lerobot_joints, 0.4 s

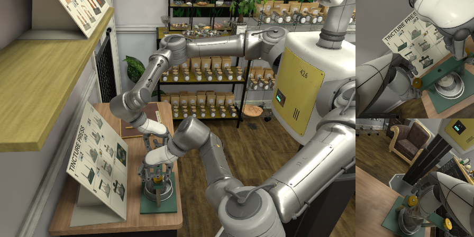R joints 76 37 -78 89 118 -93 -111, 554 -103 926, 0 1 -100, -100 8 0, 43, tips 14 21 135, 26 80 136, 6 80 135, -11 44 71. L joints 65 43 -86 124 27 -81 97, 570 47 927, 0 -1 -100, -99 11 0, 43, tips 14 -21 134, 25 -80 135, 7 -81 136, -11 -43 71. Torso joints 773. Base. Camera 611 691 1600, -14 -82 -56, -99 15 2
{"right_j1.pos": 76.0, "right_j2.pos": 37.1, "right_j3.pos": -78.2, "right_j4.pos": 88.6, "right_j5.pos": 118.1, "right_j6.pos": -93.5, "right_j7.pos": -111.2, "right_grip.pos": 41, "right_thumb_x.pos": 13.7, "right_thumb_y.pos": 21.1, "right_thumb_z.pos": 134.6, "right_index_x.pos": 26.1, "right_index_y.pos": 80.2, "right_index_z.pos": 135.9, "right_middle_x.pos": 6.3, "right_middle_y.pos": 80.3, "right_middle_z.pos": 135.5, "right_ring_x.pos": -10.7, "right_ring_y.pos": 43.7, "right_ring_z.pos": 71.1, "left_j1.pos": 64.8, "left_j2.pos": 42.9, "left_j3.pos": -86.4, "left_j4.pos": 124.0, "left_j5.pos": 27.2, "left_j6.pos": -81.1, "left_j7.pos": 96.7, "left_grip.pos": 42, "left_thumb_x.pos": 13.7, "left_thumb_y.pos": -21.0, "left_thumb_z.pos": 134.0, "left_index_x.pos": 25.5, "left_index_y.pos": -80.4, "left_index_z.pos": 135.0, "left_middle_x.pos": 6.6, "left_middle_y.pos": -80.8, "left_middle_z.pos": 135.7, "left_ring_x.pos": -10.6, "left_ring_y.pos": -43.0, "left_ring_z.pos": 70.9, "t1.pos": 772.9, "forward.pos": 0.0, "left.pos": 0.0, "turn_left.pos": 0.0}

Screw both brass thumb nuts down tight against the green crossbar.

{"right_j1.pos": 77.3, "right_j2.pos": 34.1, "right_j3.pos": -79.7, "right_j4.pos": 88.2, "right_j5.pos": 115.0, "right_j6.pos": -99.4, "right_j7.pos": -120.6, "right_grip.pos": 42, "right_thumb_x.pos": 13.2, "right_thumb_y.pos": 21.3, "right_thumb_z.pos": 134.6, "right_index_x.pos": 26.1, "right_index_y.pos": 80.2, "right_index_z.pos": 135.9, "right_middle_x.pos": 6.3, "right_middle_y.pos": 80.4, "right_middle_z.pos": 135.5, "right_ring_x.pos": -10.7, "right_ring_y.pos": 43.7, "right_ring_z.pos": 71.2, "left_j1.pos": 64.1, "left_j2.pos": 38.1, "left_j3.pos": -84.9, "left_j4.pos": 122.7, "left_j5.pos": 28.6, "left_j6.pos": -93.7, "left_j7.pos": 107.1, "left_grip.pos": 42, "left_thumb_x.pos": 14.0, "left_thumb_y.pos": -21.0, "left_thumb_z.pos": 134.1, "left_index_x.pos": 25.3, "left_index_y.pos": -80.7, "left_index_z.pos": 135.6, "left_middle_x.pos": 6.6, "left_middle_y.pos": -80.8, "left_middle_z.pos": 135.7, "left_ring_x.pos": -10.6, "left_ring_y.pos": -43.2, "left_ring_z.pos": 70.6, "t1.pos": 772.8, "forward.pos": 0.0, "left.pos": 0.0, "turn_left.pos": 0.0}
